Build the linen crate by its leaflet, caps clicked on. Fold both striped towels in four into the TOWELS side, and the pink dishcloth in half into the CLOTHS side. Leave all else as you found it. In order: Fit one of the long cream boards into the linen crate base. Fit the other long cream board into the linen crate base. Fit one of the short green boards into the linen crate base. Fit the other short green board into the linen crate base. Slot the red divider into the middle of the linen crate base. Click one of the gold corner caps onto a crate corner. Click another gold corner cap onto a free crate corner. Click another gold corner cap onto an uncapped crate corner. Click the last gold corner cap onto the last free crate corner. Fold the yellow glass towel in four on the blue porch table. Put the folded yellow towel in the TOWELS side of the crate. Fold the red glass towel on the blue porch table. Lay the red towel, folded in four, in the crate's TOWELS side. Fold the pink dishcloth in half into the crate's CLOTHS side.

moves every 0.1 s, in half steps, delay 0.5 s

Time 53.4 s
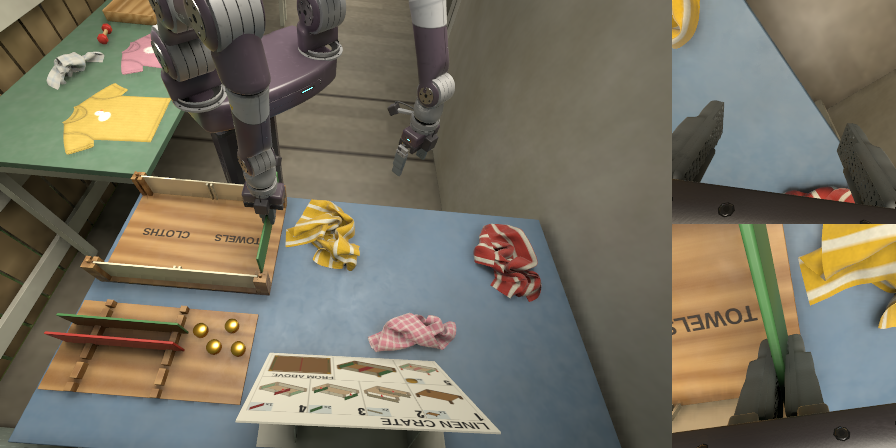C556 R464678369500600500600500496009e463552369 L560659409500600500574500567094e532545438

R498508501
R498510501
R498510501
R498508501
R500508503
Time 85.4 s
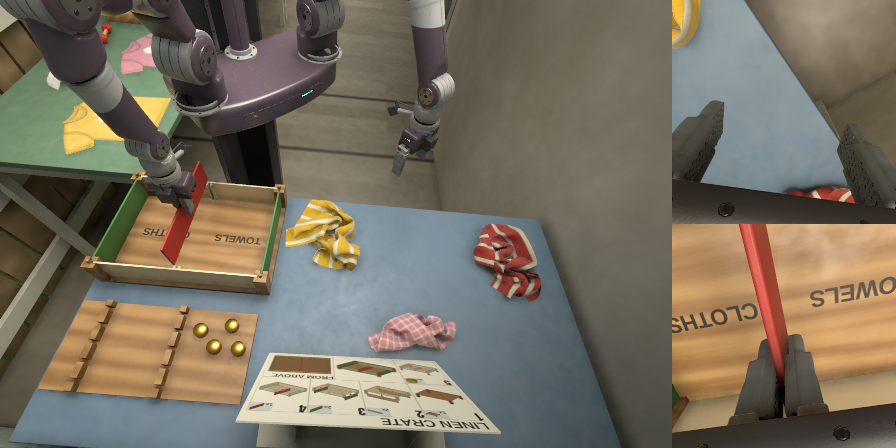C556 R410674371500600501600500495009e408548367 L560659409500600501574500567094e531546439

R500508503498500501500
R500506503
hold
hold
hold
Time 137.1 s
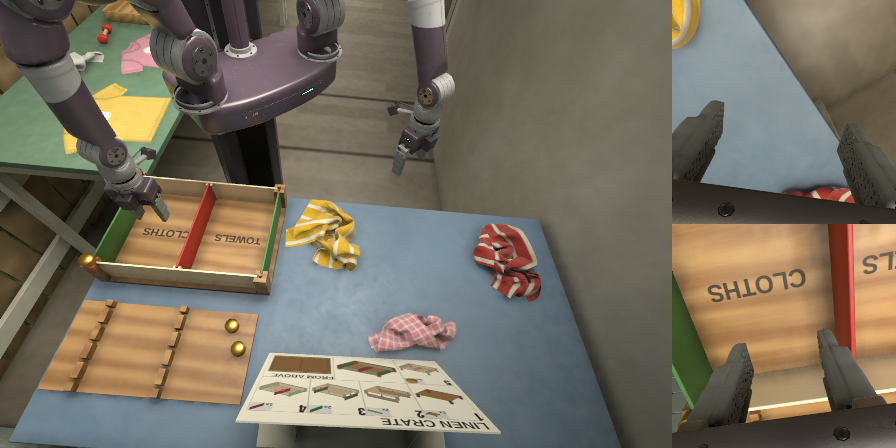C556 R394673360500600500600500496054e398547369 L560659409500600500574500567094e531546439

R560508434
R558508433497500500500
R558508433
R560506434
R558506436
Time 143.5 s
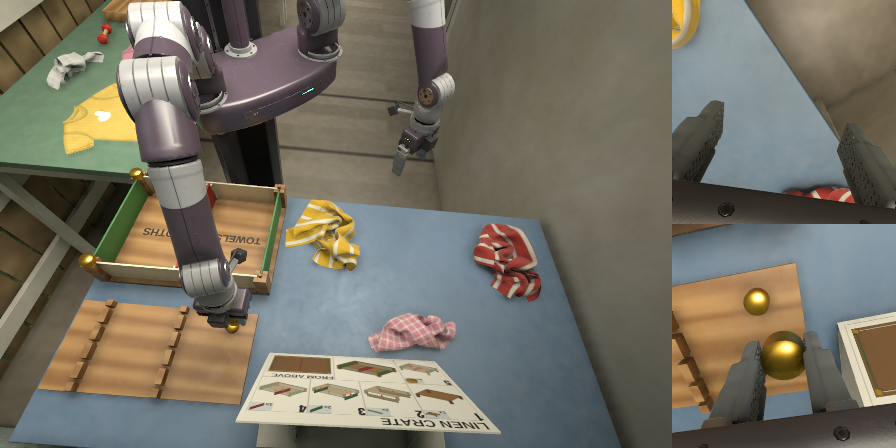C556 R455675305500600499600500496033e442565350 L560659409500600501574500567094e531546439

R511496546
R505498524
hold
hold
hold
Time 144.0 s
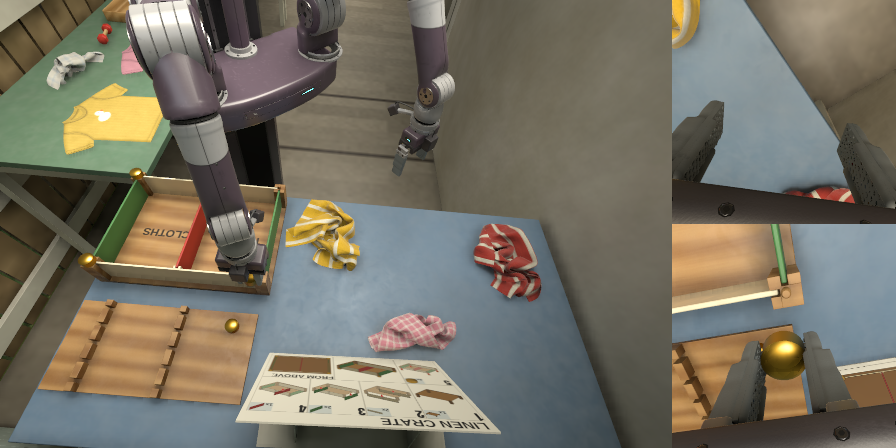C556 R461673327499600499600501496033e448555360 L560659409500600500574500567094e531546439

R500504503
R500512503
R500520503
R498526501
R498528501
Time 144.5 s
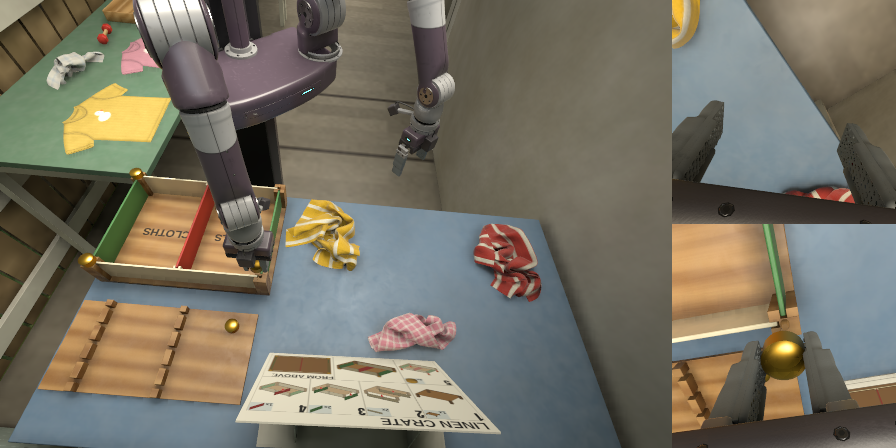C556 R462673331500600500600500496033e448555361 L560659409500600500574500567094e531546439

R500526503
R500520503
R500514503
hold
hold
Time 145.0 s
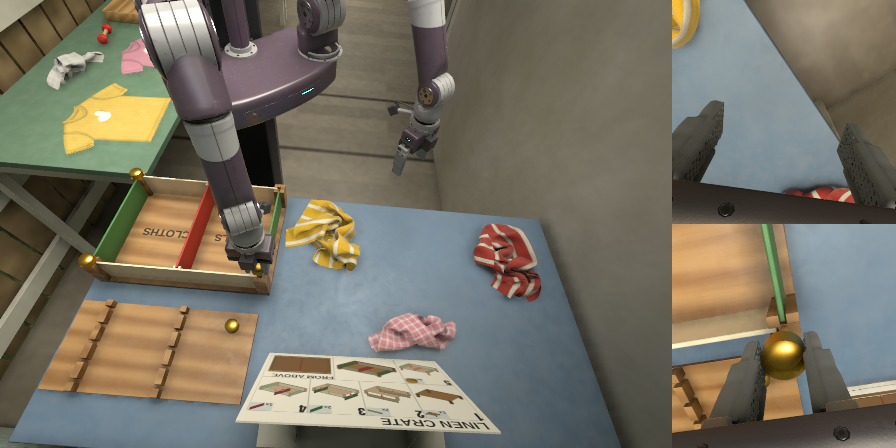C556 R462679331499600500600501496033e449560358 L560659409500600500574500567094e531546439

hold
R500500503
R500502503
R498504501
R498504501
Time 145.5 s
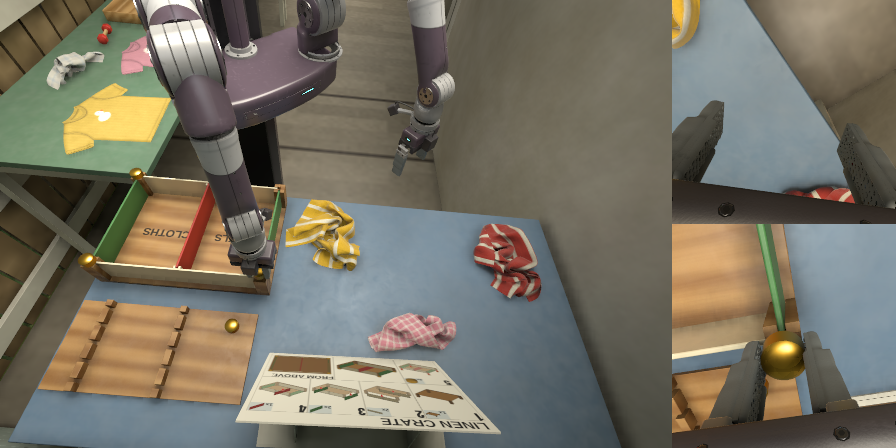C556 R463683331500600500600500496033e450562357 L560659409500600500574500567094e531546439

R500504503
R500504503
R498504501
R498504501
R498504501
R500504503
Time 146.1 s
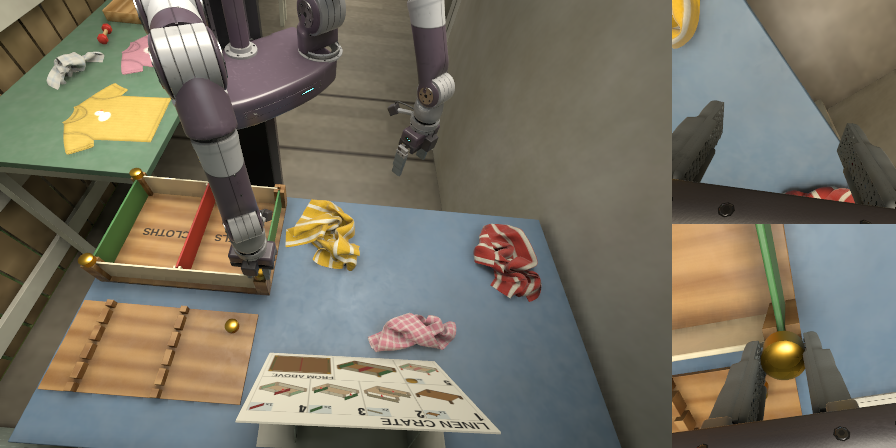C556 R463684331499600500600501495033e450564357 L560659409500600500574500567094e531546439

R500504503
R500504503
R500504503
R500498503
hold
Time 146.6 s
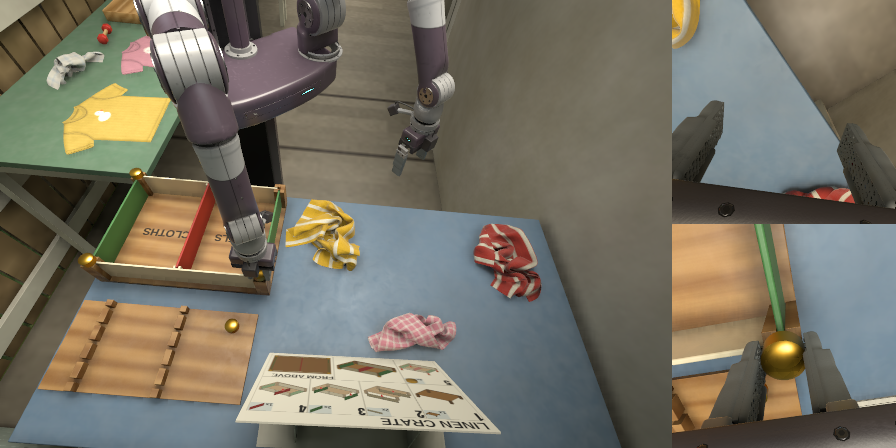C556 R462686331499600500600501496033e450565356 L560659409500600500574500567094e531546439

hold
hold
hold
hold
R500498503500500500511
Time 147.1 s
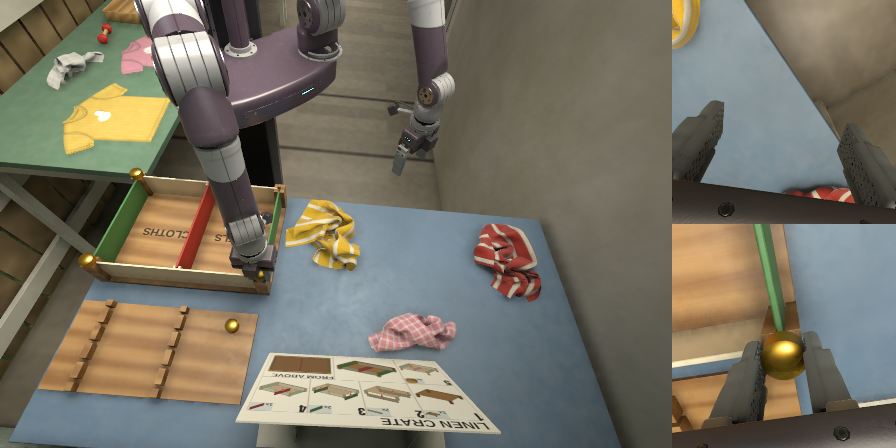C556 R462687331500600500600500495033e451566356 L560659409500600500574500567094e531546439

hold
R498498501
R498498501
hold
hold
R498492501
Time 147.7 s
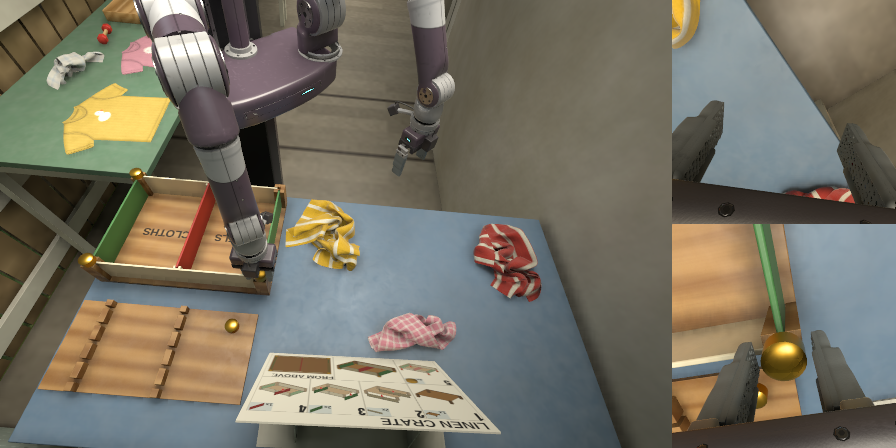C556 R462687332499600500600501496044e451566356 L560659409500600500574500567094e531546439

R498484501
R500476503
R500472503
R498476501
R498484501
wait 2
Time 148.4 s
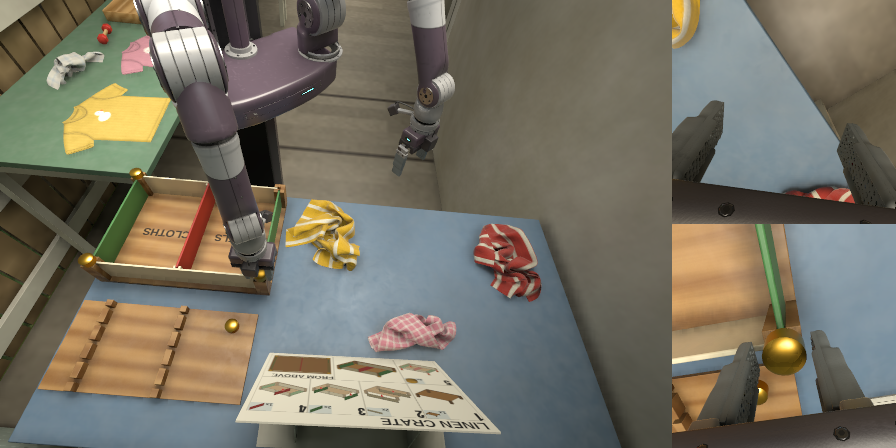C556 R462684332500600500600500496044e450563357 L560659409500600500574500567094e531546439

hold
hold
R500498503500500500468
hold
R498500501
R498500501
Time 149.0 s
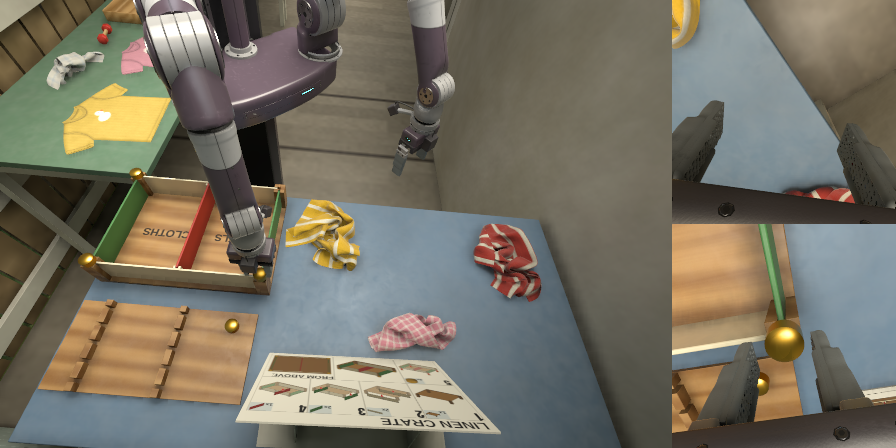C556 R462681331499600500600501496044e450560358 L560659409500600500574500567094e531546439

hold
hold
hold
hold
hold
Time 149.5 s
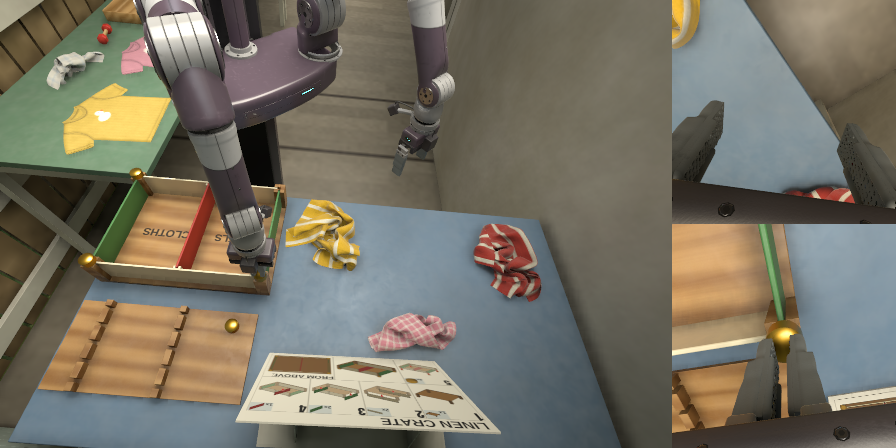C556 R462681332499600500600501496012e450561358 L560659409500600500574500567094e531546439

R500502503
R500504503
R498504501
R498504501
R498504501
R500504503
R498498501
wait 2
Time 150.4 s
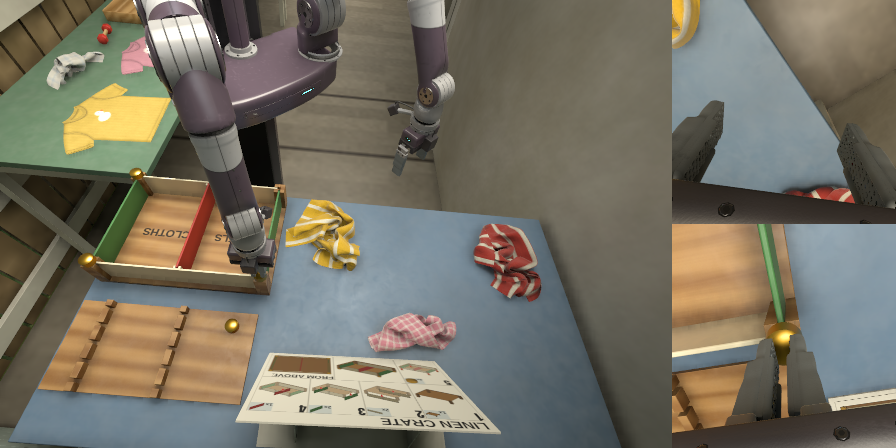C556 R462682332499600500600501496012e450562357 L560659409500600500574500567094e531546439

R500498503
hold
hold
hold
R498502501
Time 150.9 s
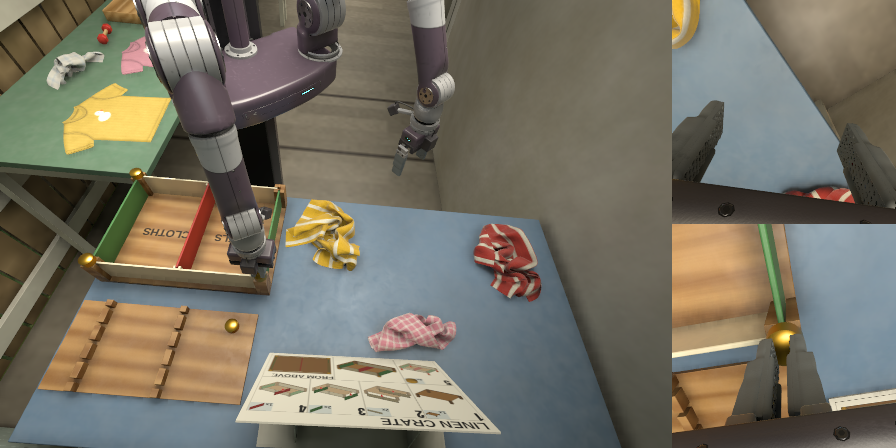C556 R462682331499600500600501496012e450562357 L560659409500600500574500567094e531546439

R498506501
R498512501
R498518501
R498520501
R498520501
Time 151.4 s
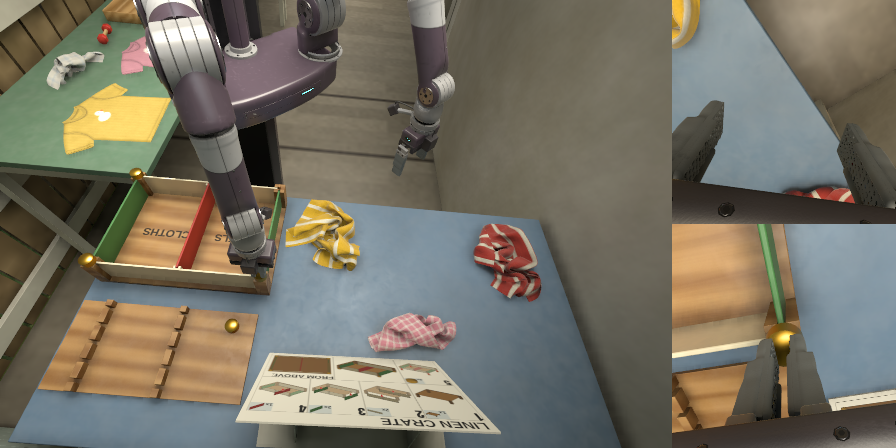C556 R462682332499600500600501496012e450562357 L560659409500600500574500567094e531546439

R498522501
R498524501
hold
hold
hold
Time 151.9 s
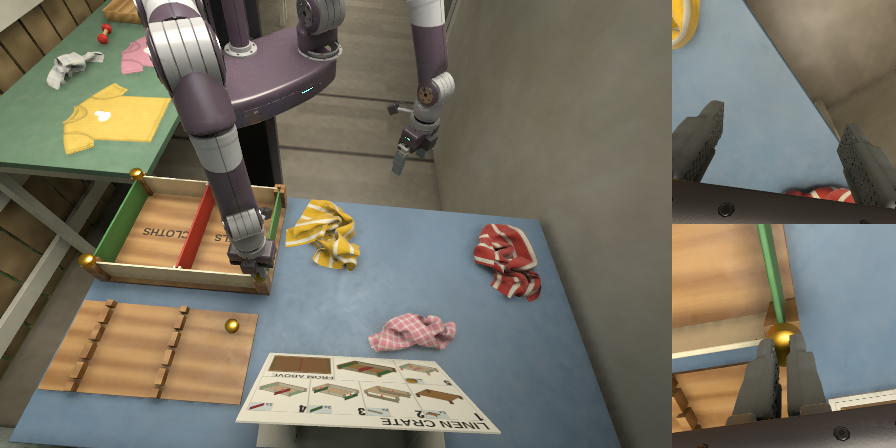C556 R462682332500600499600500496011e450563357 L560659409500600500574500567094e531546439

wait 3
R500506500
R498506501
R498502501
R500496503
R500494503
hold
hold
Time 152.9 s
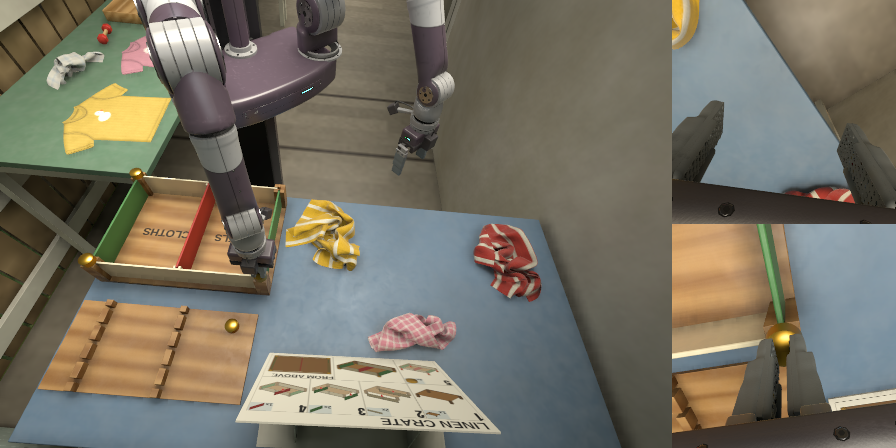C556 R463682332499600500600501496011e450562357 L560659409500600500574500567094e531546439

hold
R498498501
hold
R497498500
hold
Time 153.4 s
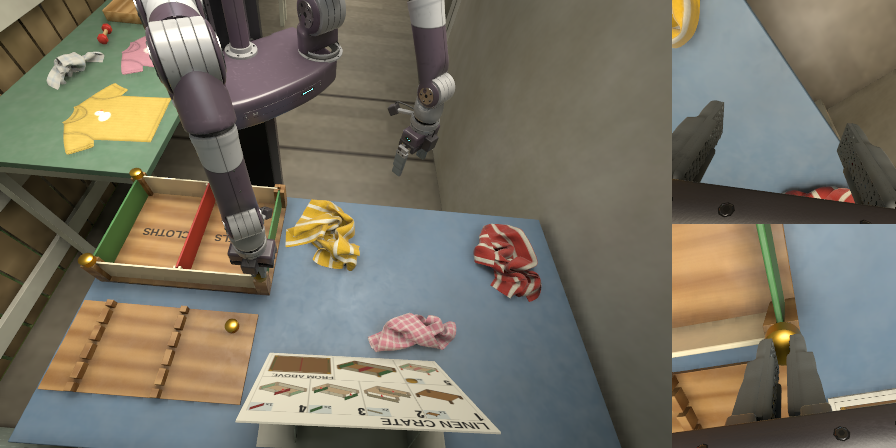C556 R463682332499600500600501496012e450562358 L560659409500600500574500567094e531546439

hold
hold
R500500503500500500532
hold
hold
R498498501
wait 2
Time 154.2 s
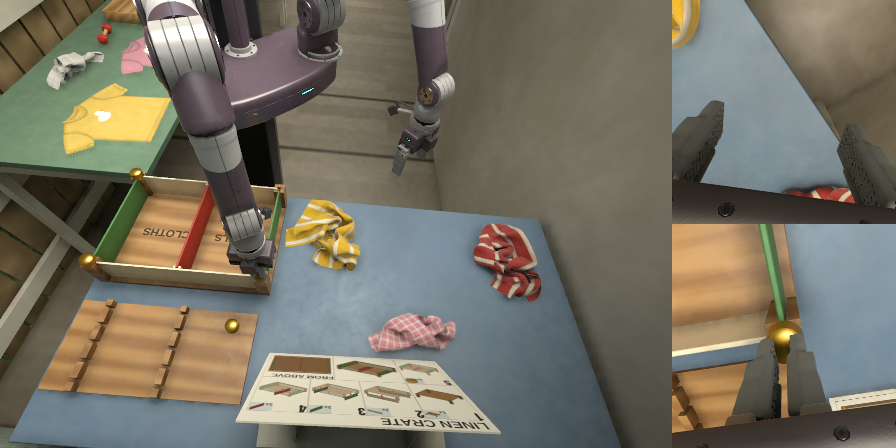C556 R462682331499600500600501496016e450562358 L560659409500600500574500567094e531546439

R500504503
R500510503
R500516503
R500520503
R500516503
R500510503
R501504502
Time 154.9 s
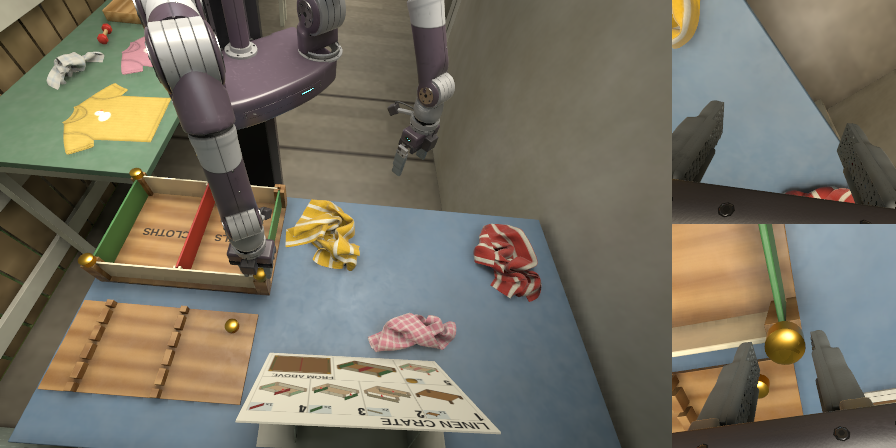C556 R462683332499600500600501496044e450563357 L560659409500600500574500567094e531546439

hold
hold
R498498501
R498498501499500498460
R498498501499500498460
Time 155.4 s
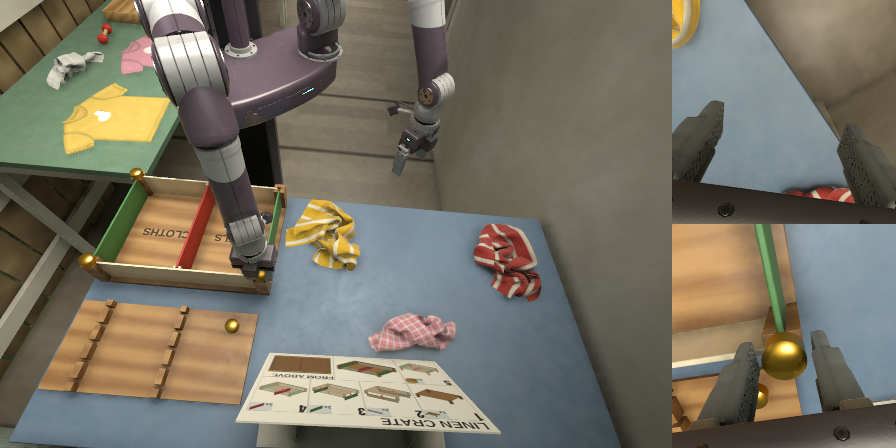C556 R462687332499600500600501496044e451566356 L560659409500600500574500567094e531546439

R498498501500500500467
hold
hold
hold
hold
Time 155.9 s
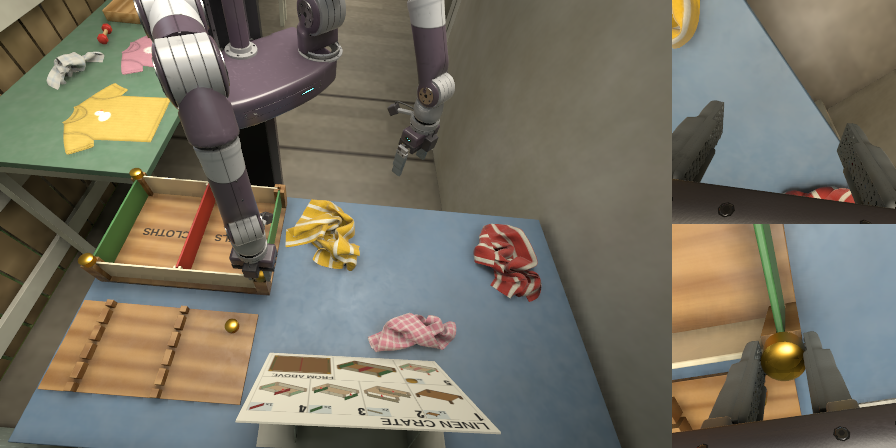C556 R463687332500600500600500496033e451566356 L560659409500600500574500567094e531546439

hold
R498496501
hold
R498494501
hold
hold
R498498501
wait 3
R498498501500500500521
hold
hold
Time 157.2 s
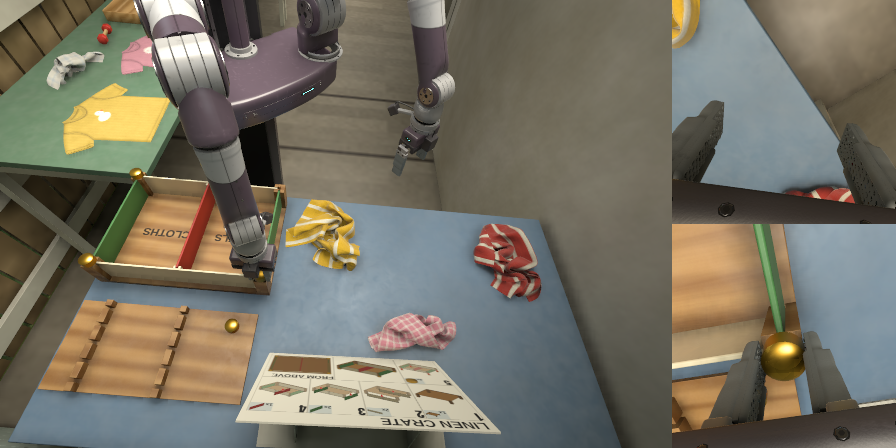C556 R463687332500600500600500496033e450566356 L560659409500600500574500567094e531546439

hold
hold
R500498503
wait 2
R500478503
R499458498
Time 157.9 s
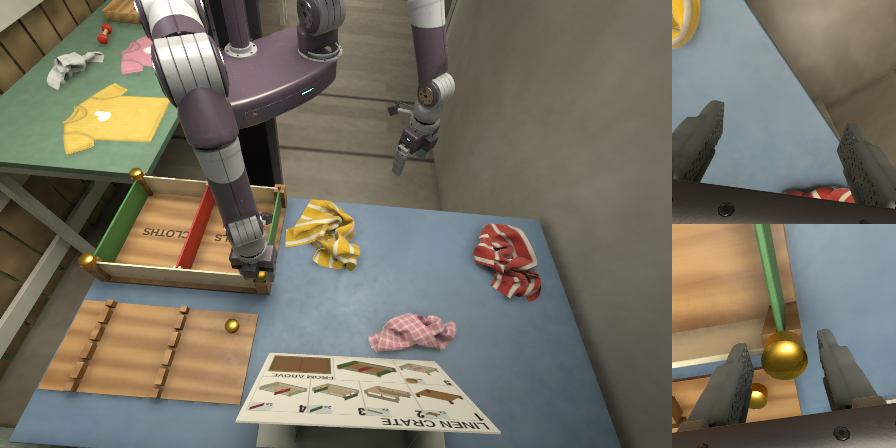C556 R462687332500600500600500496054e450566356 L560659409500600500574500567094e531546439

R487452482
R474462464
R465482445
R459502435
R458508433
R457512436
R460522442
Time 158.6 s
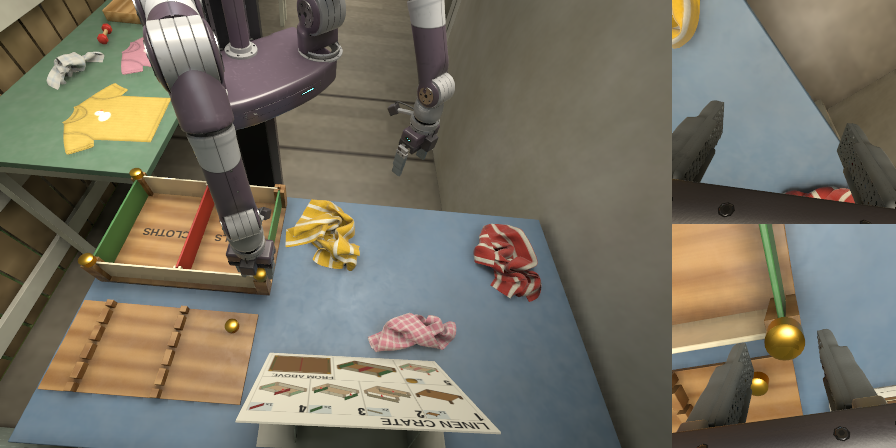C556 R461679329500600500600500496054e447560357 L560659409500600500574500567094e531546439

R465536451
R478556469
R491568487
R497558497
R500540503
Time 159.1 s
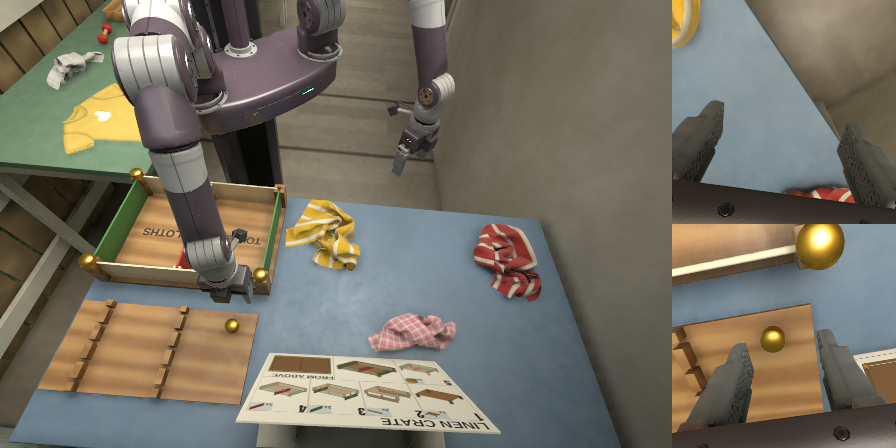C556 R450681311500600501600500496054e438568348 L560659409500600500574500567094e531546439

R501520504
hold
hold
hold
hold
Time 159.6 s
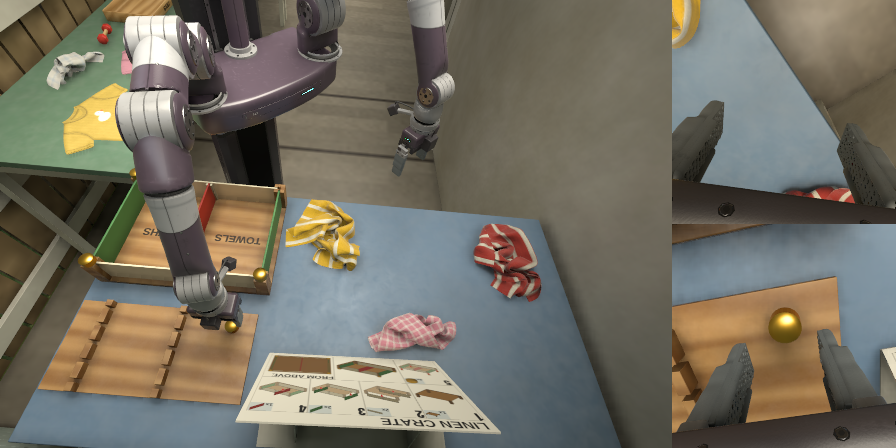C556 R446696304500600501600500496054e437583344 L560659409500600500574500567094e531546439

hold
R503498503
hold
hold
hold
R500504503
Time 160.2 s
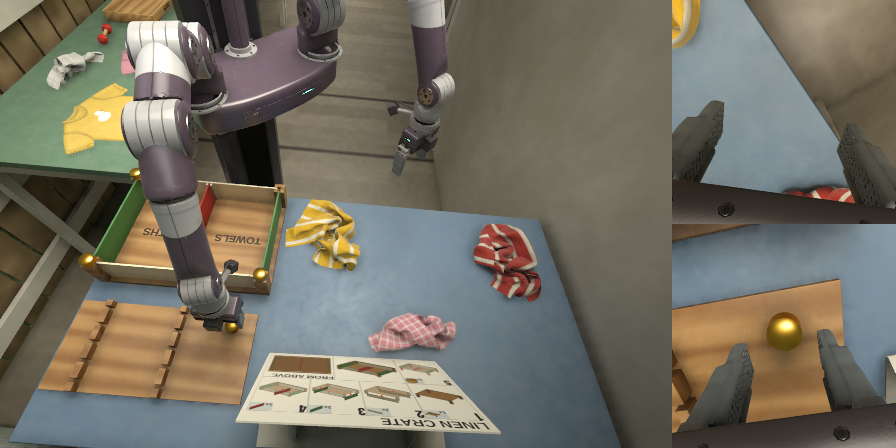C556 R446697304500600500600500496054e437584344 L560659409500600500574500567094e531546439

R497514503
R497522503
R500528503
R500530503
R498528501
R498522501
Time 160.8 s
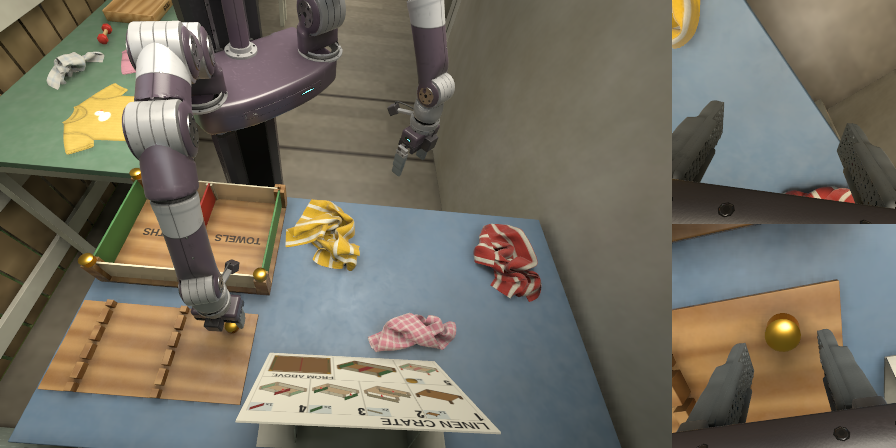C556 R446698304500600500600500496054e437585344 L560659409500600500574500567094e531546439

R500514503
R500506503
hold
hold
R500496503499500498460
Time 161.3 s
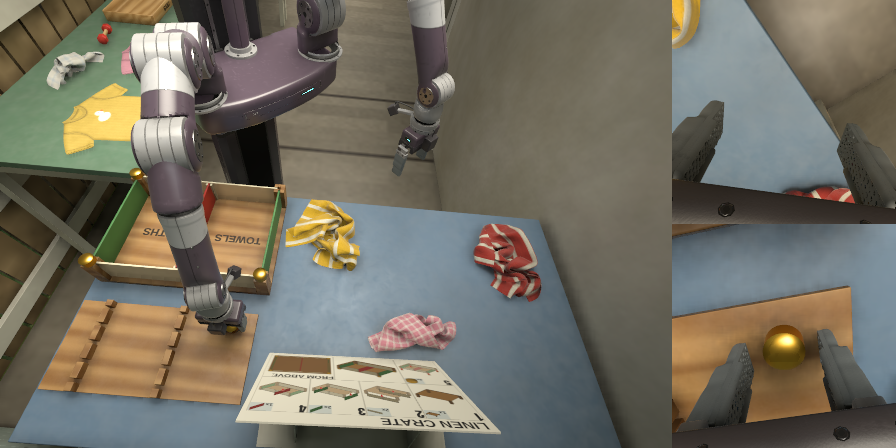C556 R446707304500600500600500496054e437593343 L560659409500600500574500567094e531546439

R500496503499500498460
R498498501500500500463
R500498503
hold
hold
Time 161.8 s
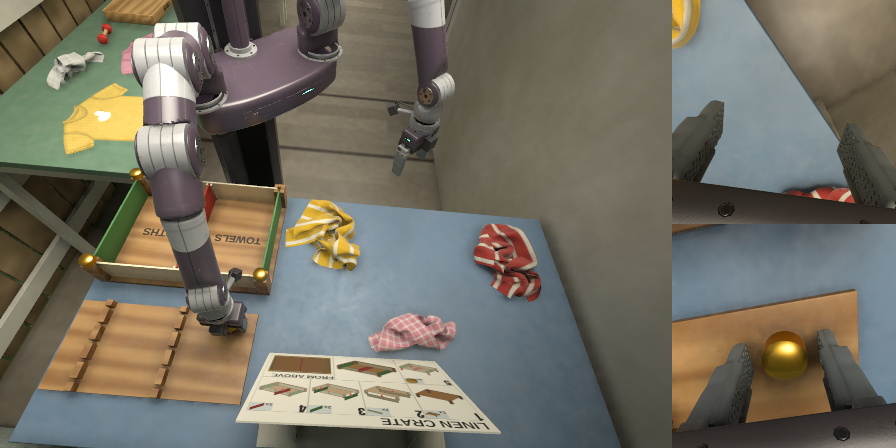C556 R446708304500600500600500496052e437593343 L560659409500600500574500567094e531546439

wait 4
R500478500500496500500
R501456502500490500500
R501436504500484500500
R501422507500478500500
R503416513500476500500
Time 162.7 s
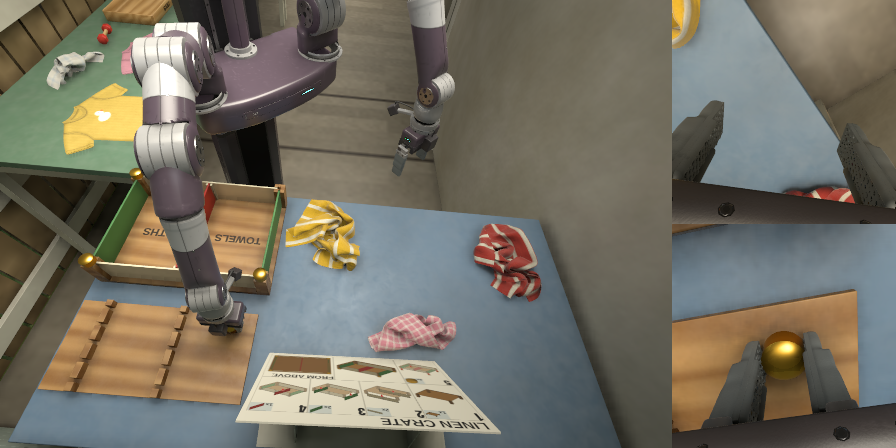C556 R446708304500600500600500496032e437594343 L560659409500600500574500567094e531546439

R506418522501478502500
R510418526501478502500
R511422528503478500500
R508438525503482500500
R506458519502488499500
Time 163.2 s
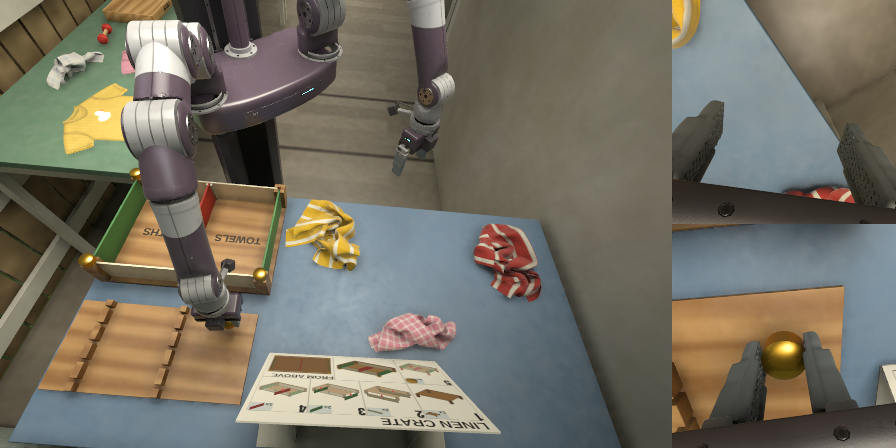C556 R446693305500600499600500510032e437577345 L560659409500600501574500567094e531546439

R502478509500494500500
R500492503
hold
hold
hold
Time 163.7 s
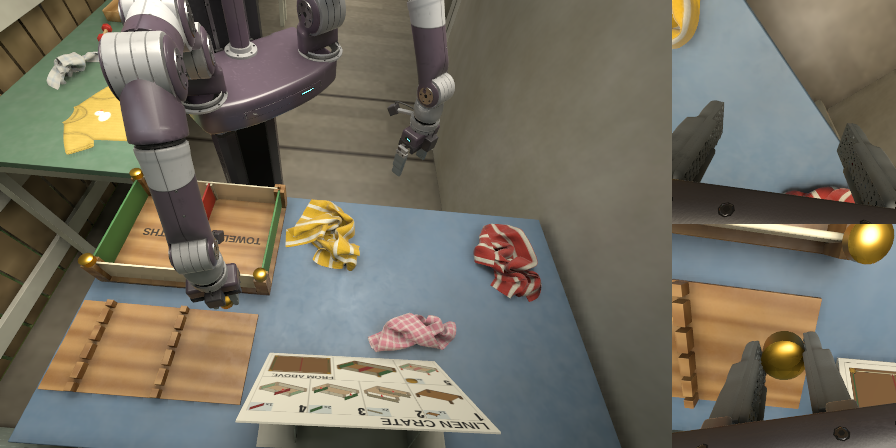C556 R448674311500600499596500528032e438560352 L560659409500600500574500567094e531546439

B501505495
B504513486
B507522475
B510530466
B513538458
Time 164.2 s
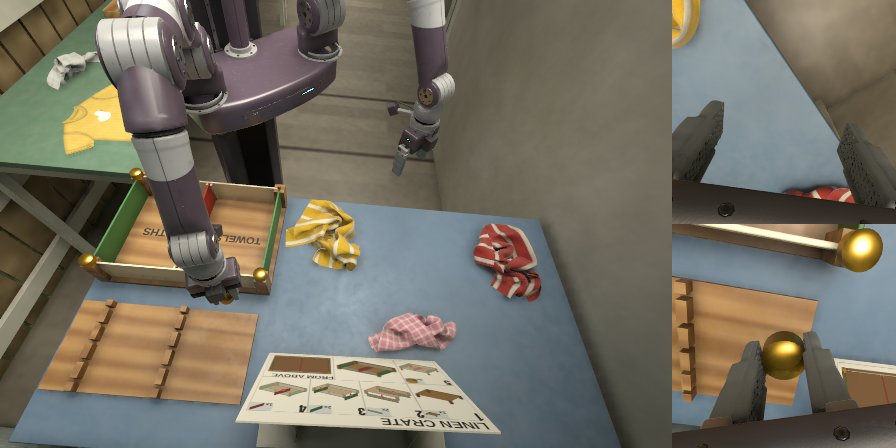C556 R449673312500600500596500530032e438560352 L560659409500600500574500567094e531546439

B515545450
B517551443
B519555437
B521559434
B522562431
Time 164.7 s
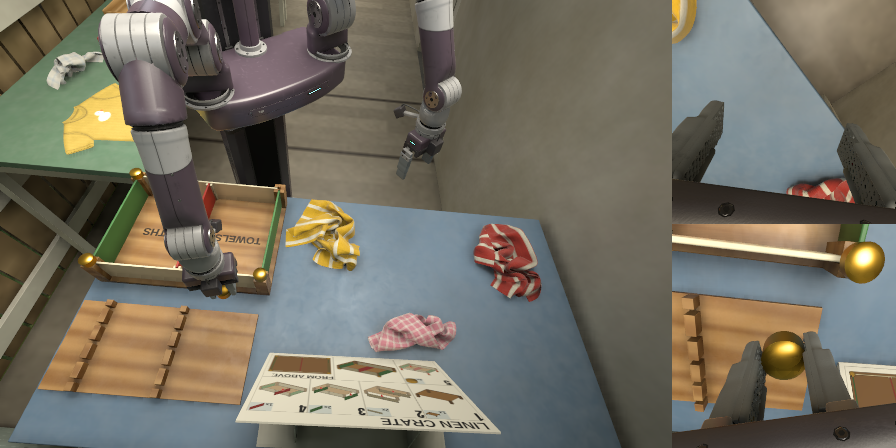C556 R446673317500600500598500521032e440560359 L566659404500600500580500560094e542546436

B523563429
B523562429
B523562430
B521558434
B520555437
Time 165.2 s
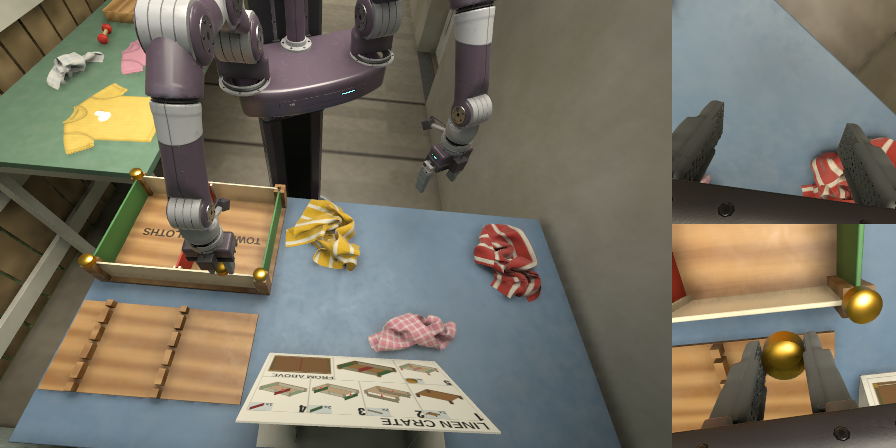C556 R443673332500600499600500497032e447560375 L579659388500600500592500540094e564546424

B518551442
B515544451
B512537458
B509529467
B507521476
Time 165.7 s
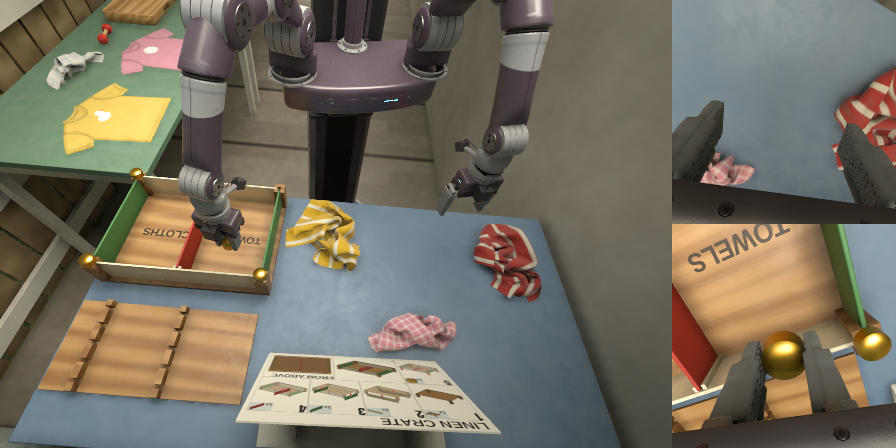C556 R443673348500600500596500471032e458560389 L590659366500600500599500514094e584546406

B504512486
hold
hold
R504498520500496500500 B500500500
R513498539500492500500
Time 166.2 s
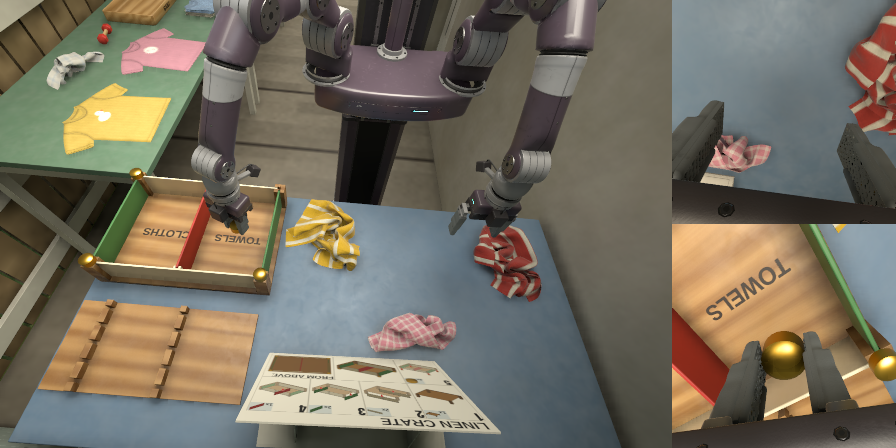C556 R446673359499600500590500456032e466560396 L594659352500600500600500497094e593546394

R522494555500488500500
R527494567500484500500
R526496573502482499500
R526498575502482499500
R525498574502482499500
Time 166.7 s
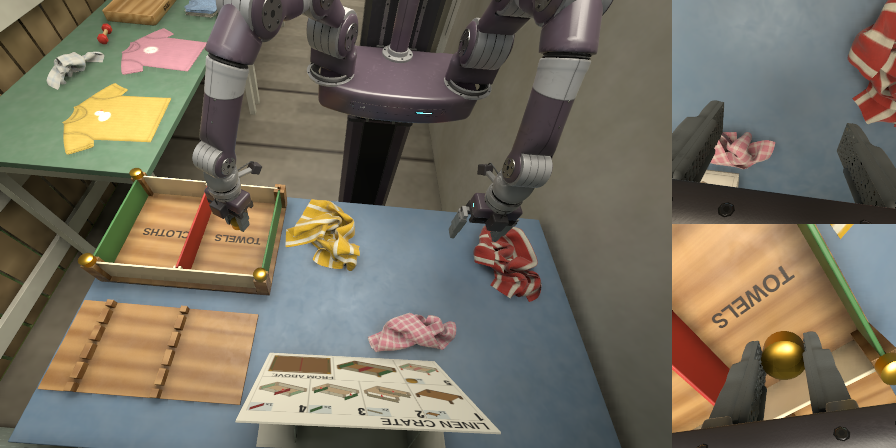C556 R446673362500600500590500456032e467558398 L593659351500600500600500496094e594546393

R526496573502484499500
R526496573500484500500
R526496573500482500500
R526496575502482499500
R525496571502484499500
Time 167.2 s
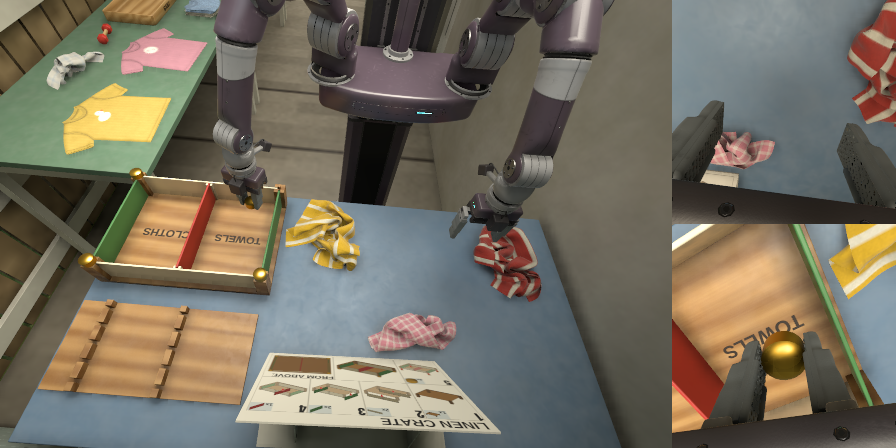C556 R453672381500600499596500471032e468551405 L593659351500600500600500496094e594546393

R520498557502488499500e506494532 Le500498500
R513498539500492500500e511498528 Le499498498
R507498520e508500515 Le499498498
R504498507
hold
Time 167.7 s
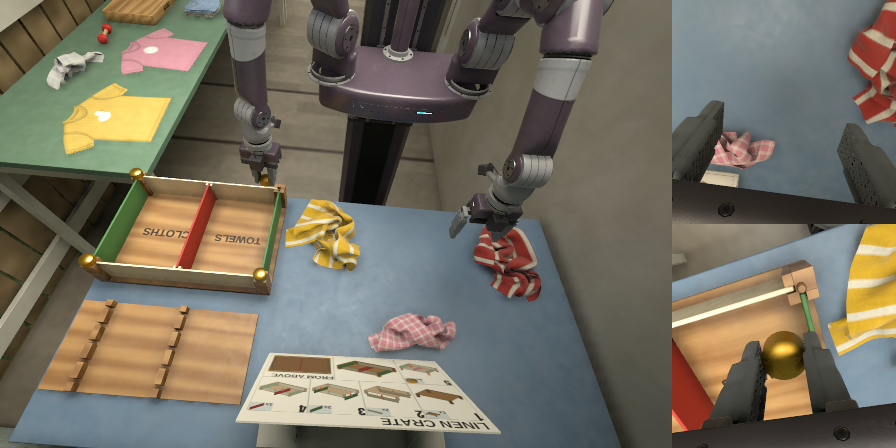C556 R460672401500600500599500487032e468546414 L593659350500600500600500496094e594546393

hold
hold
hold
R503506500
R506514498
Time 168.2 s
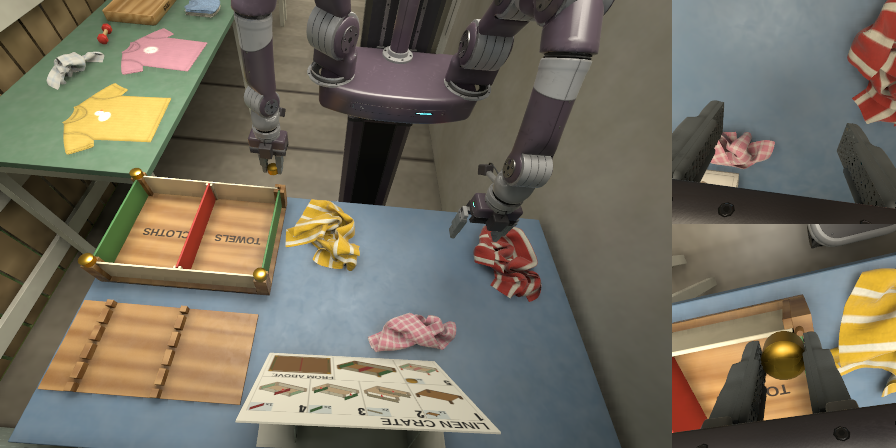C556 R462672408500600500600500492032e470546418 L593659350500600500600500496094e594546392

R509524495
R511530491
R512530492
R512528492
R509522495
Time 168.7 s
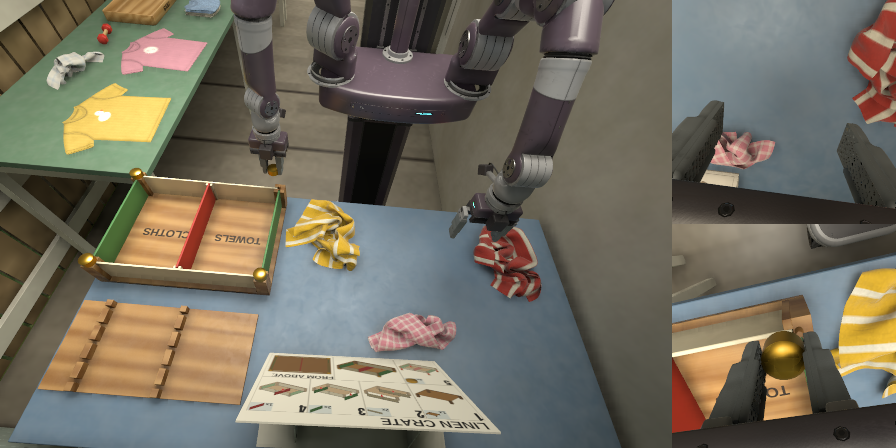C556 R463673408500600500600500492032e469548417 L593659351500600500600500496094e594546392

R506514498
R504506499
hold
hold
hold
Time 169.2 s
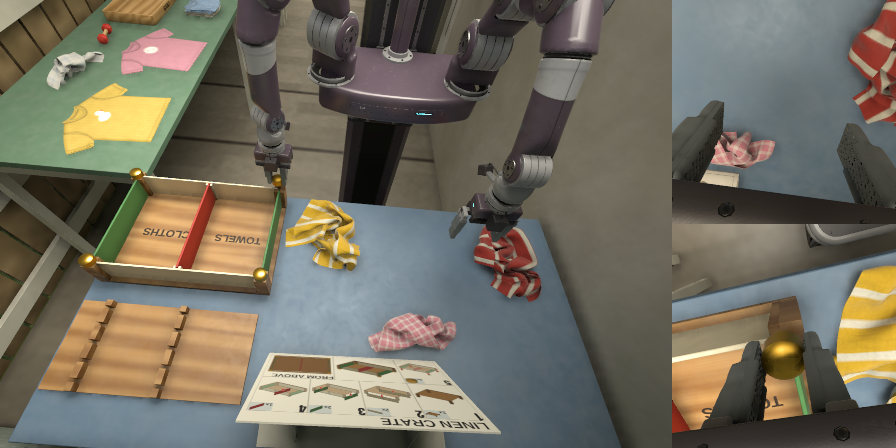C556 R465682405500600500600500492032e470556413 L593659350500600500600500496094e594546392

R500498503
R500500503
R500504503
R500504503
R501504502
R501504502
